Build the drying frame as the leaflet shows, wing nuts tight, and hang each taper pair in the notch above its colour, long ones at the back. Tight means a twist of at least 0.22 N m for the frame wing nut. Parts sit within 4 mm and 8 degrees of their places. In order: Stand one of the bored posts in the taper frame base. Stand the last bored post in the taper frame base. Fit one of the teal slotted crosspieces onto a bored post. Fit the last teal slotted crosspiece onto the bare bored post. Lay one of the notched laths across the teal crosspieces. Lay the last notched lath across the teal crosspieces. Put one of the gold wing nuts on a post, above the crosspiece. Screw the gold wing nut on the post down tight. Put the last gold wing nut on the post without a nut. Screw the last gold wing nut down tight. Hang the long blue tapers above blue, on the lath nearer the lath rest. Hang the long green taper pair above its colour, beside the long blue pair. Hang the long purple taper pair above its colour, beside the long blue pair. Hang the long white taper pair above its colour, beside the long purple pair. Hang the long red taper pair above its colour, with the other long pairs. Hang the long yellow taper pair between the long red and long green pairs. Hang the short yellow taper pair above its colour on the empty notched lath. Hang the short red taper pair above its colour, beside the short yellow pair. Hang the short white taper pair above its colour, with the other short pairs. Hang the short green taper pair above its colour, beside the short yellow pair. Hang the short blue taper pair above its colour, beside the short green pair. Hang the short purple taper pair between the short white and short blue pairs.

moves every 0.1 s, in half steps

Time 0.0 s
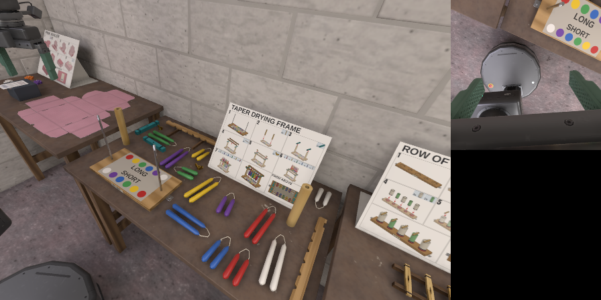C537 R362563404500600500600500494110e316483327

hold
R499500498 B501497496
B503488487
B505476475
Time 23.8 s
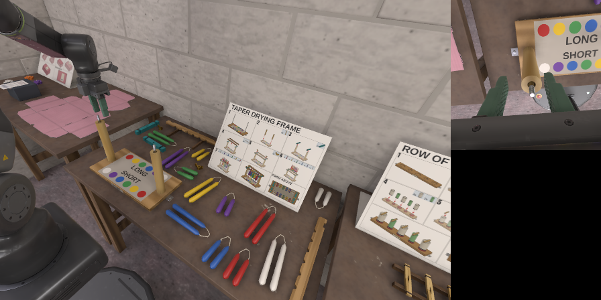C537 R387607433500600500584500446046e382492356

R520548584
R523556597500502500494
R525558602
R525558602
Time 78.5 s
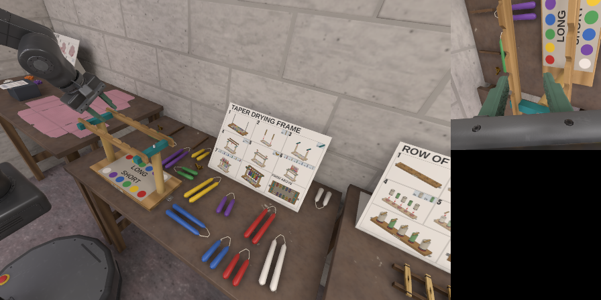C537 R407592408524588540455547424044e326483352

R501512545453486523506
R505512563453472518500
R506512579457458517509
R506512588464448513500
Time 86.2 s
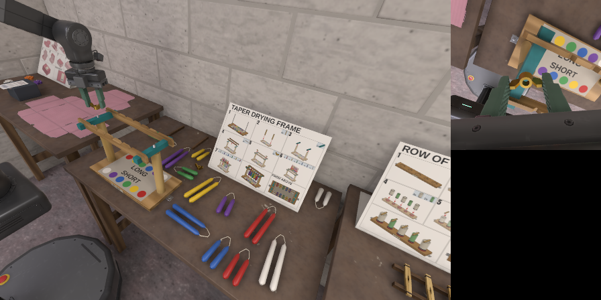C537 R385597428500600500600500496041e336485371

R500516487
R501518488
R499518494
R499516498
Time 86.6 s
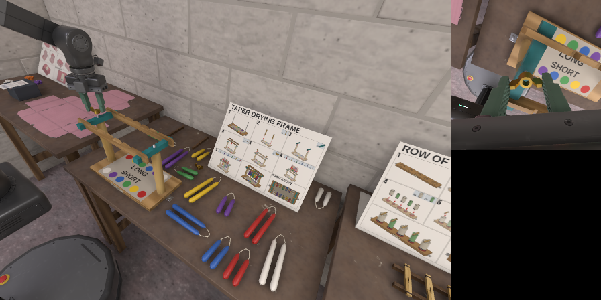C537 R385600426500600500600500496041e337485372

R499512498
R499510498
R499508498
R499504498
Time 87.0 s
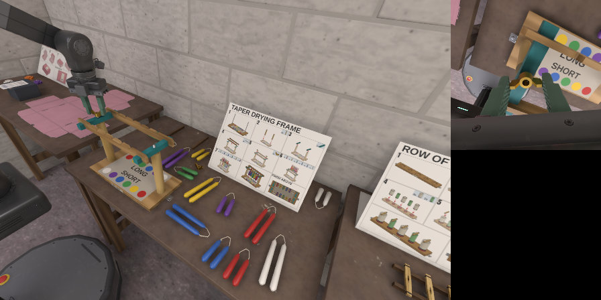C537 R385603426500600500600500496041e338485373

hold
hold
R500500500500534500500
R500500500500566500500
R500500500500576500500
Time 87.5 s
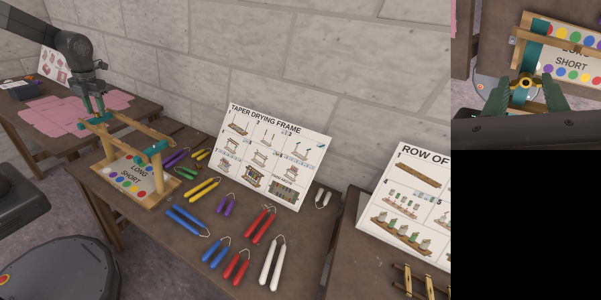C537 R385603426500600500596500471041e338485373

R500500500500578500500
R500500500500578500500
R500500500500572500511
R500500500500546500500
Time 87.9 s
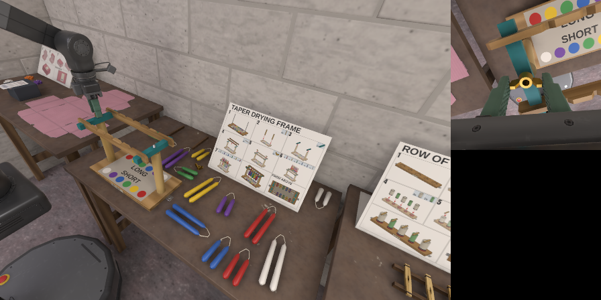C537 R385603426500600500564500423041e338485373

hold
hold
hold
R499500498
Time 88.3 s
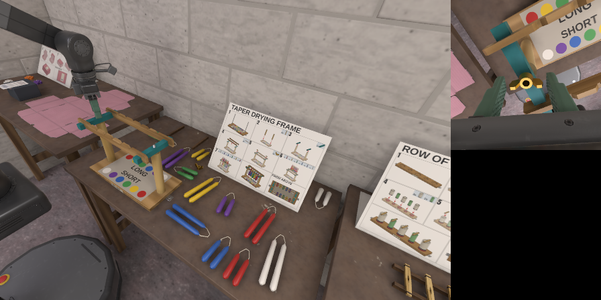C537 R385604426500600500559500419052e338485373

R502498499
R515492510
R527486517
R536488499
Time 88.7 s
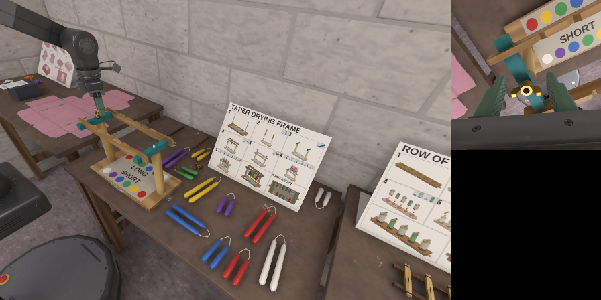C537 R390602428500600500559500419052e339486375

R536496474
R531498461
R520500457
R502500458499500498500
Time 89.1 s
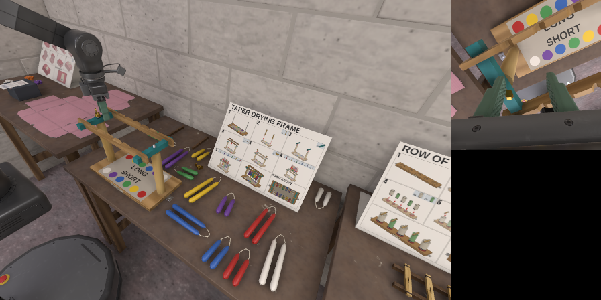C537 R395602419499600500559501419052e341486373

R485500460
R471498468
R462500480
R457500500
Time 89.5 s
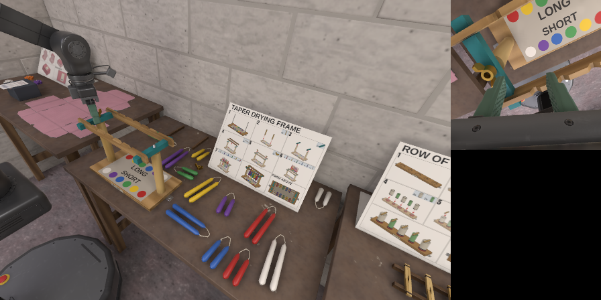C537 R389602414500600500559500419051e336484367

R460498519
R474498532
R490500540
R508500541
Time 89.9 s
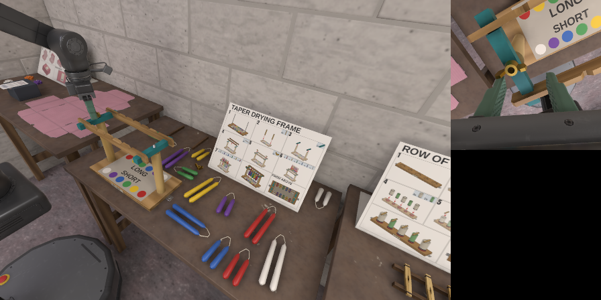C537 R385602421500600499559499419051e335484368

R526500536
R538500520
R541500501
R537500480
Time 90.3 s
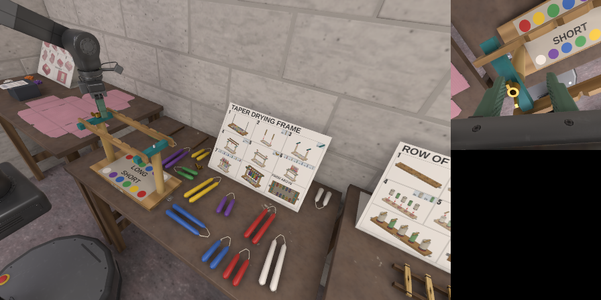C537 R393602424500600500559500419052e340486374

R525500466
R509500459
R492500456
R474498464
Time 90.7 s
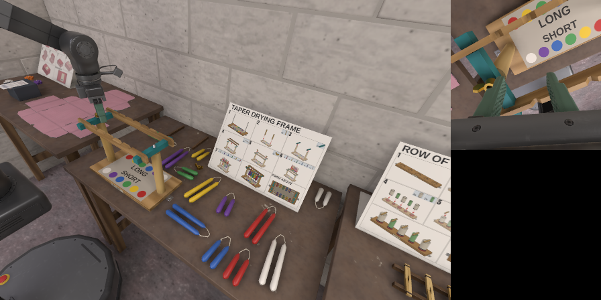C537 R394602417500600500559500419052e339485370

R461498478
R457500496
R460500515
R471500531
